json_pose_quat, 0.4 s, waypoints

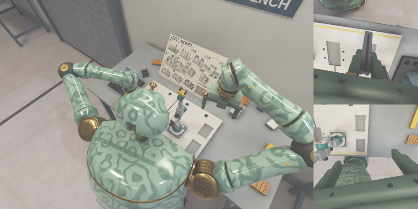R 364 -214 317, 0 0 -100, 0 -100 0, 110. L 366 212 125, 0 0 -100, 34 94 0, 20. Base. Camera -62 -183 909, 49 29 -82, 43 -90 -7
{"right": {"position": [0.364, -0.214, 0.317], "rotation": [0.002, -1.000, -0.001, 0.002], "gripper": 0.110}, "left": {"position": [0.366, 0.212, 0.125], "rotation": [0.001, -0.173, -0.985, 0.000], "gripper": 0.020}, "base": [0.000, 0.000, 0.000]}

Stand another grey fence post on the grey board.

{"right": {"position": [0.365, -0.214, 0.317]}, "left": {"position": [0.443, 0.105, 0.137], "rotation": [-0.006, -0.387, -0.920, 0.057], "gripper": 0.014}}
